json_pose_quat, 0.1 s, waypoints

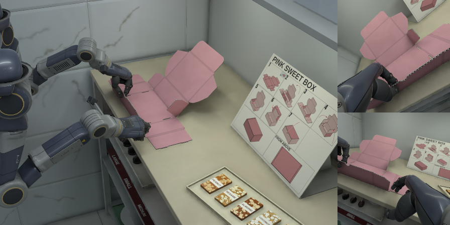R 444 -67 43, 20 45 -87, 97 1 23, 54, tips 15 12 125, 24 82 125, 6 81 126, -10 40 66, -21 39 59. L 494 182 57, 3 0 -100, -100 -2 -3, 0, tips 14 -37 124, 24 -48 125, 6 -49 124, -10 -43 56, -22 -42 51. Base. Camera 45 -1352 984, 32 78 -54, 92 -38 0
{"right": {"position": [0.444, -0.067, 0.043], "rotation": [0.083, -0.662, -0.705, -0.239], "gripper": 0.054, "thumb": [0.015, 0.012, 0.125], "index": [0.024, 0.082, 0.125], "middle": [0.006, 0.081, 0.126], "ring": [-0.010, 0.040, 0.066], "little": [-0.021, 0.039, 0.059]}, "left": {"position": [0.494, 0.182, 0.057], "rotation": [0.012, -0.714, 0.700, -0.011], "gripper": 0.000, "thumb": [0.014, -0.037, 0.124], "index": [0.024, -0.048, 0.125], "middle": [0.006, -0.049, 0.124], "ring": [-0.010, -0.043, 0.056], "little": [-0.022, -0.042, 0.051]}, "base": [0.000, 0.000, 0.000]}

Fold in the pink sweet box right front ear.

{"right": {"position": [0.478, -0.019, 0.048], "rotation": [0.114, -0.657, -0.716, -0.207], "thumb": [0.015, 0.013, 0.125], "little": [-0.021, 0.039, 0.060]}, "left": {"position": [0.494, 0.182, 0.045], "rotation": [0.012, -0.714, 0.700, -0.010], "thumb": [0.022, -0.080, 0.098], "index": [0.017, -0.027, 0.114], "middle": [0.004, -0.029, 0.111]}}
